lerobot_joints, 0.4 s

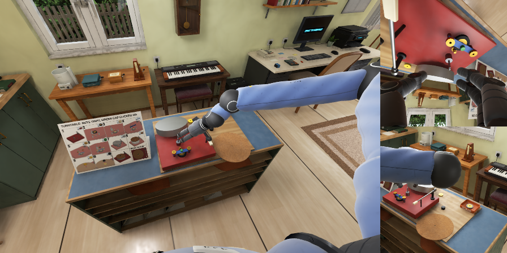R joints 88 47 -107 126 -42 -31 29, 698 -66 1047, 45 40 -80, -60 80 6, 68, tips 0 -50 177, 15 40 178, -15 42 178. Torso joints 868. Base. Head -7 46. Camera 137 -17 1685, 69 -8 -72, -12 -99 0
{"j1.pos": 87.8, "j2.pos": 47.0, "j3.pos": -106.8, "j4.pos": 126.2, "j5.pos": -41.7, "j6.pos": -31.3, "j7.pos": 28.7, "grip.pos": 45, "thumb_x.pos": 0.0, "thumb_y.pos": -49.6, "thumb_z.pos": 176.8, "index_x.pos": 15.2, "index_y.pos": 40.2, "index_z.pos": 178.2, "middle_x.pos": -15.2, "middle_y.pos": 41.5, "middle_z.pos": 178.4, "t1.pos": 867.9, "forward.pos": 0.0, "left.pos": 0.0, "turn_left.pos": 0.0, "pan.pos": -6.8, "tilt.pos": 45.8}

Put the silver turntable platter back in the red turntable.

{"j1.pos": 79.0, "j2.pos": 50.7, "j3.pos": -102.4, "j4.pos": 125.2, "j5.pos": -29.0, "j6.pos": -36.2, "j7.pos": 45.9, "grip.pos": 38, "thumb_x.pos": 0.0, "thumb_y.pos": -43.2, "thumb_z.pos": 176.8, "index_x.pos": 15.2, "index_y.pos": 38.0, "index_z.pos": 178.2, "middle_x.pos": -15.2, "middle_y.pos": 38.6, "middle_z.pos": 178.4, "t1.pos": 867.3, "forward.pos": 0.0, "left.pos": -0.1, "turn_left.pos": 0.0, "pan.pos": -6.7, "tilt.pos": 45.8}
